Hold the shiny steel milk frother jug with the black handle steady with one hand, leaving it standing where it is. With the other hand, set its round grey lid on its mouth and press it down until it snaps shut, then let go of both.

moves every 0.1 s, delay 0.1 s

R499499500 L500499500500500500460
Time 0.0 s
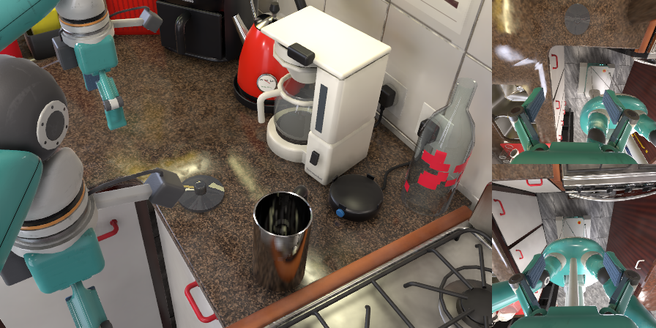C545 R465612317500600500549500413096e443590259 L449628412500600500549500413096e401603370

R503503505502500498500 L501502500501500499460
R509510513504499494500 L504508502501500497460
R514517521506499490500 L508515504502500495500
R518523528508499487500 L511521506503500494460
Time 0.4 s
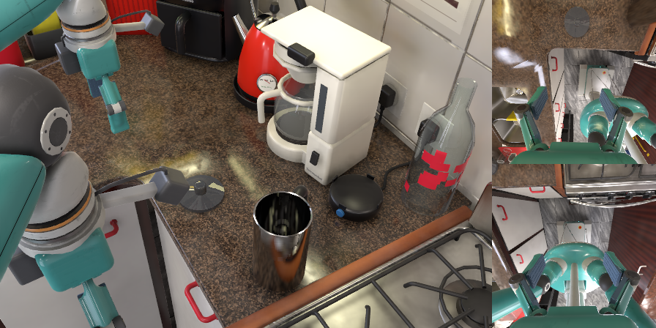C545 R468615321506600504549501413096e443590259 L451631412503600501549500413082e399602370

R521525531509499485500 L513525506504500493500
R521525532510499484500 L514527506505500492500
R521526532510499484500 L514527506505500492500
R521526532510498485500 L514527507504500492500
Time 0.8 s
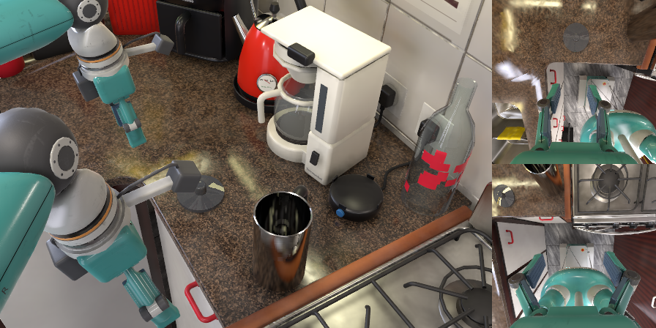C545 R476625333524596515551501414096e443590258 L456642415512599507549500413048e393599369

R522526532510498485500 L514527507504500492500
R522525532510499485500 L514527507505500492500
R521525532510499485500 L514527507505500492500
R521526532510499484500 L514527507504500491500
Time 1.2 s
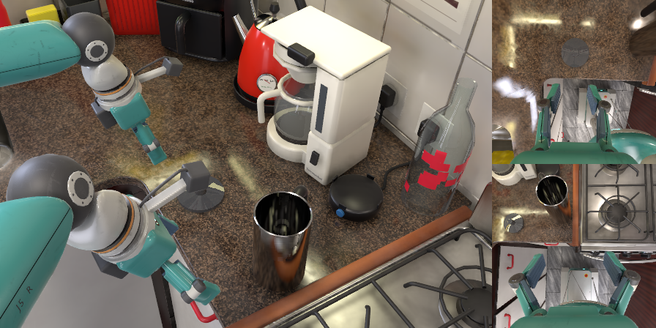C545 R487639349546583530553501415096e443590260 L463656418524596514549500413048e390599369

R522526532510499484500 L514527507504500491500
R522525532510499485500 L514526507505500492500
R521525532510498485500 L514526507505500493500
R521525532510498485500 L513525506504500493500
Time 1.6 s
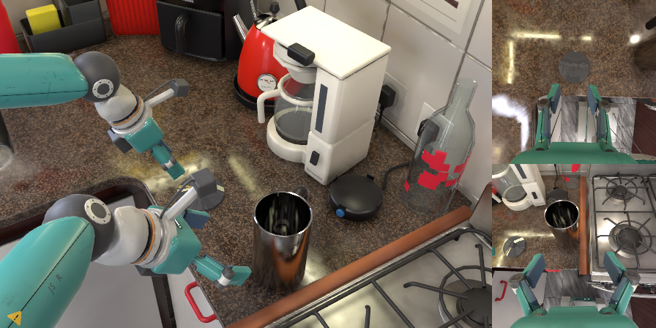C545 R496650363563566541554501416096e446594269 L469668422536591520549500413048e389600371

R518522528509499486500 L510521505503500493500
R514517522507499489500 L508514504503500495500
R508510514505499493500 L505507502502500497500
L501502500
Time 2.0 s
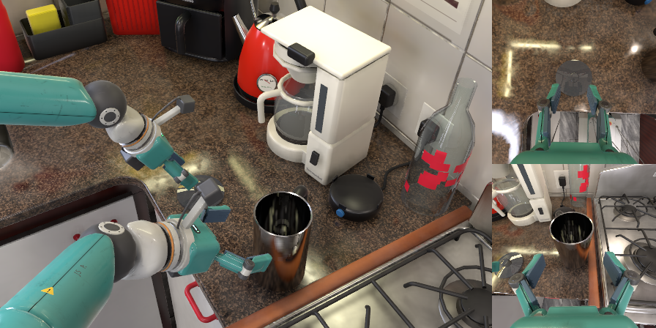C545 R503660374572549549556500417096e450601280 L474677424543587524549500413048e391602373

hold
hold
R500499500
hold
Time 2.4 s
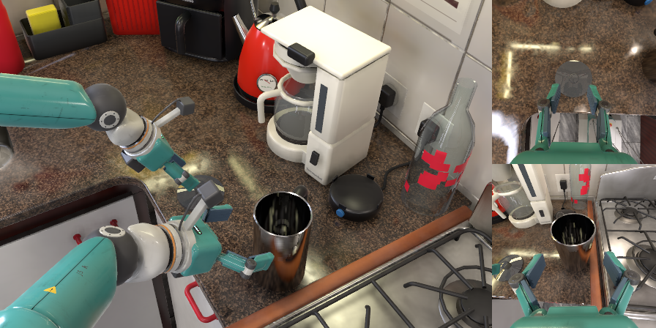C545 R504660374573547550556500417096e450602281 L474677424544587524549500413048e391602374

hold
L499497500
hold
hold
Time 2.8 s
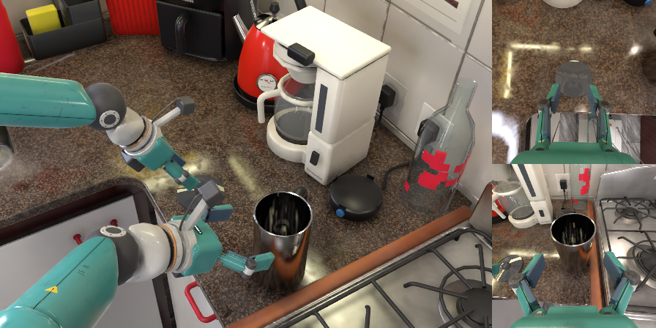C545 R504660375573547550556500417096e450602281 L474677424544587524549500413048e391602373

R502499501 L501500500
R512506508500500499500 L505509502
R522513515 L509518505
R525515518 L511522507
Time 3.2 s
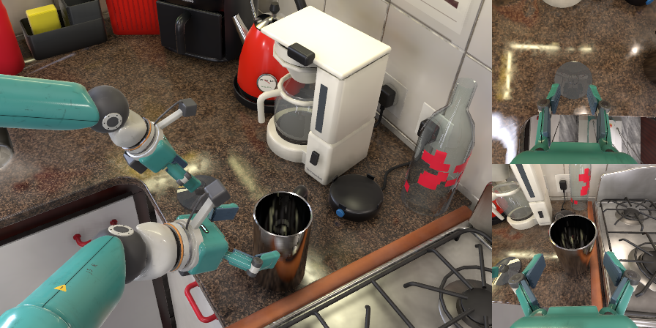C545 R508662377573547549556500417096e452604283 L475680424544586524549500413048e392603374

R522512516 L510521506
R518510512 L508515504
R515508510 L505509502
R509505506 L502504501
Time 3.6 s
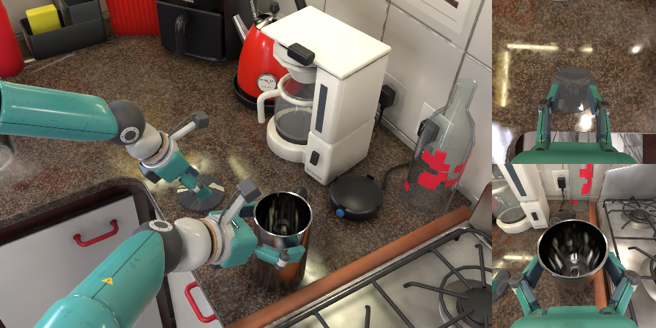C545 R517668383573547549556500417096e457612290 L480688427544587524549500413048e398608378

L500500500
hold
hold
hold
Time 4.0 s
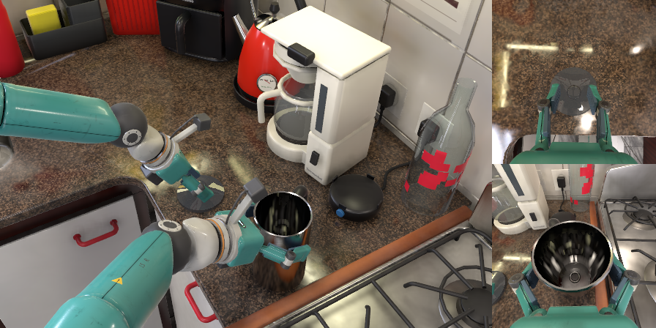C545 R519669384573547550556500417096e458614292 L480689427544587524549500413048e399609378

R499498500500500500460 L500499500500500500460
R499498500500500500460 L500499500500500500460
R499498500500500500460 L499498499500500500460
R500499500500500500460 L499498499500500500460
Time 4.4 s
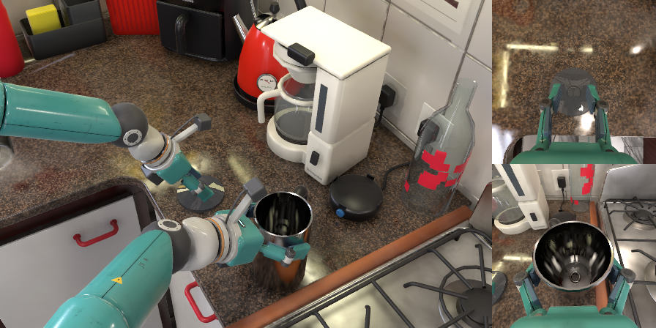C545 R519669385573547550556500417090e458614292 L480689427544587524549500413038e399609378

R500499500500500500490 L500499500500500500468
R500499500500500500490 L500499500
R500499500500500500490
hold
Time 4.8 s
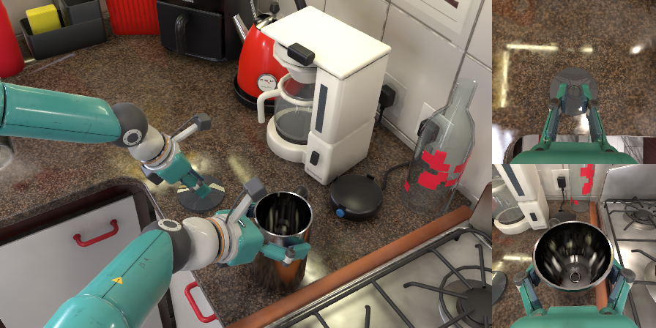C545 R519669385573547550556500417090e458614292 L480689427544587524549500413022e399609378

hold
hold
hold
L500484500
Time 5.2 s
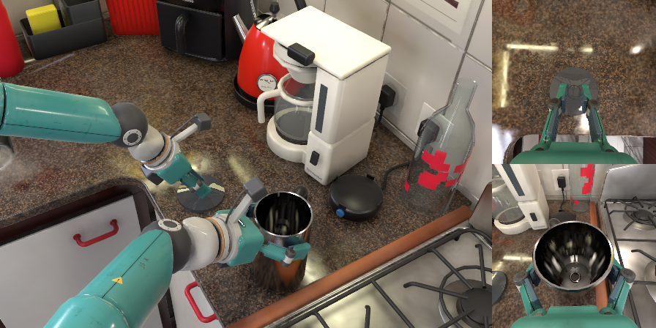C545 R519669385573547550556500417090e458614292 L480689427544587524549500413022e399609378

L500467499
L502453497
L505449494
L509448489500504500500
